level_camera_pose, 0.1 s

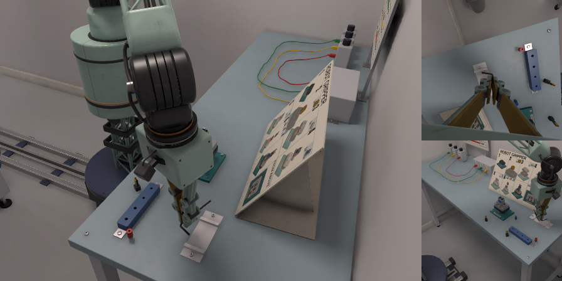R -39 561 454, 8 100 6, -68 1 74, 3. Camera 629, 1 61 79, 100 -2 0
R490640364508600506432501574003

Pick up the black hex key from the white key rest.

R487638367520597516463492593000
